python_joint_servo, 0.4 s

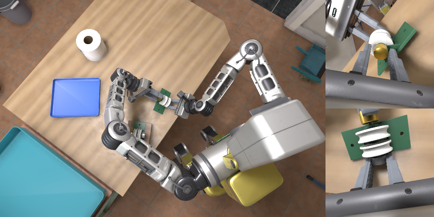R joints 93 14 -108 126 -142 69 90, 363 75 26, 53 42 -74, 61 -79 -1, 24. L joints 105 26 -134 68 -9 92 162, 418 118 68, -65 -53 -54, 22 55 -81, 32. Torso joints 415. Base. Camera 189 229 1026, 17 -10 -98, -51 -86 0
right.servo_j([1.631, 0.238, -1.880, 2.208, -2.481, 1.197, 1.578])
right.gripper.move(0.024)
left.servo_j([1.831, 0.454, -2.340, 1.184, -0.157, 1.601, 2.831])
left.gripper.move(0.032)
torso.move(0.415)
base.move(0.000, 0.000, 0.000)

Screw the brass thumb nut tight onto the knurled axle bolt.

right.servo_j([1.630, 0.239, -1.880, 2.210, -2.487, 1.199, 1.582])
right.gripper.move(0.000)
left.servo_j([1.753, 0.516, -2.159, 1.193, -0.297, 1.613, 2.236])
left.gripper.move(0.000)
